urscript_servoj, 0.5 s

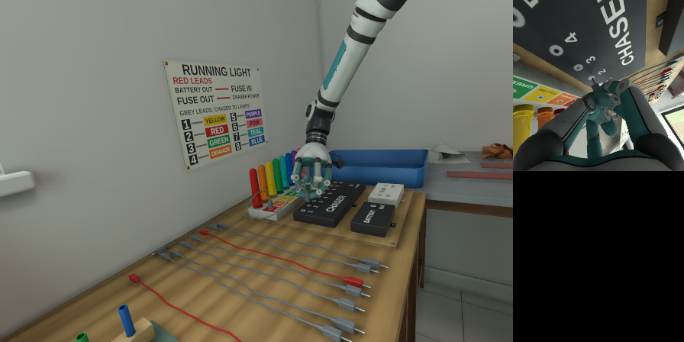R joints 24 50 90 34 60 -140, 598 -107 68, 0 53 -85, -5 84 53, 18, tips 0 29 99, 11 -2 143, 6 -9 116, -5 -10 116, -11 -2 142. Torso joints 659. Base. Camera 308 489 319, 59 -77 -24, -80 -58 -13
servoj([0.4218, 0.8714, 1.5635, 0.5982, 1.0443, -2.4380])
rq_move(226)
set_thumb([0.000, 0.029, 0.099])
set_index([0.011, -0.002, 0.143])
set_middle([0.006, -0.009, 0.116])
set_ring([-0.005, -0.010, 0.116])
set_little([-0.011, -0.002, 0.142])
set_torso([0.659])
set_base([0.000, 0.000, 0.0000])

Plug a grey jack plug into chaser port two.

servoj([0.4372, 0.9045, 1.5345, 0.6323, 1.0772, -2.4718])
rq_move(224)
set_thumb([0.000, 0.028, 0.100])
set_index([-0.001, 0.000, 0.135])
set_middle([-0.005, -0.011, 0.106])
set_ring([0.006, -0.011, 0.105])
set_little([0.002, -0.001, 0.135])
